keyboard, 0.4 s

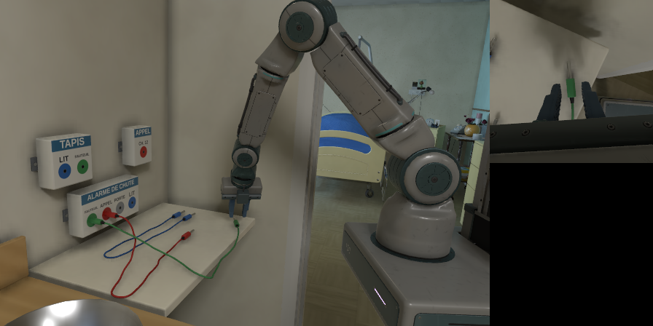R -5 363 1009, -7 91 42, 99 0 16, 28. Base. Camera 408, 1 20 98, 100 -5 0

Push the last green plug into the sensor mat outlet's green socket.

> a1 f21 q1
